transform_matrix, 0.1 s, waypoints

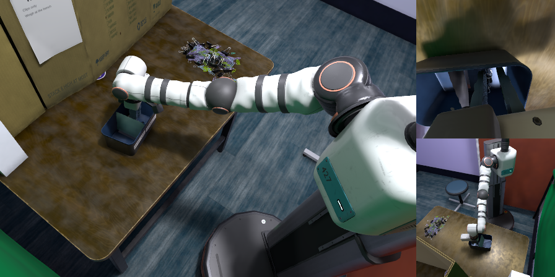R 473 -451 33, 4 1 -100, -38 -92 -2, 22. Camera 460 147 822, -23 -51 -83, -97 20 14
matrix: 0.924 -0.381 0.040 0.473 -0.382 -0.924 0.008 -0.451 0.034 -0.022 -0.999 0.033; gripper: 0.022

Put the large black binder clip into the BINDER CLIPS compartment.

matrix: 0.927 -0.374 0.034 0.469 -0.374 -0.927 0.008 -0.446 0.029 -0.020 -0.999 0.101
